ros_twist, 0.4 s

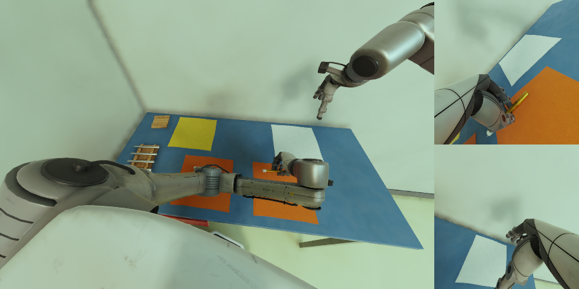R 670 -129 464, 0 0 -100, 100 0 0, 104, tips 9 -10 133, 25 112 135, 7 113 135, -11 113 131. L 520 -102 199, -4 16 -99, -97 -26 -1, 7, tips 16 -38 134, 25 -61 135, 6 -60 134, -11 -57 131. Base. Head 24 52. Camera 125 28 791, 56 25 -79, 41 -91 0

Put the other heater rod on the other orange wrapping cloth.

right_twist: {linear: {x: 0.000, y: 0.000, z: 0.000}, angular: {x: 0.00, y: 0.00, z: 0.00}}
right_gripper: {position: 0.104}
right_thumb: {thumb_x: 0.000, thumb_y: 0.000, thumb_z: 0.000}
right_index: {index_x: 0.000, index_y: 0.000, index_z: 0.000}
right_middle: {middle_x: 0.000, middle_y: 0.000, middle_z: 0.000}
right_ring: {ring_x: 0.000, ring_y: 0.000, ring_z: 0.000}
left_twist: {linear: {x: 0.011, y: -0.073, z: -0.066}, angular: {x: 0.00, y: 0.00, z: 0.00}}
left_gripper: {position: 0.000}
left_thumb: {thumb_x: 0.000, thumb_y: 0.000, thumb_z: 0.000}
left_index: {index_x: 0.000, index_y: 0.000, index_z: 0.000}
left_middle: {middle_x: 0.000, middle_y: 0.000, middle_z: 0.000}
left_ring: {ring_x: 0.000, ring_y: 0.000, ring_z: 0.000}
cmd_vel: {linear: {x: 0.000, y: 0.000}, angular: {z: 0.000}}
head: {pan: 0.00, tilt: 0.00}
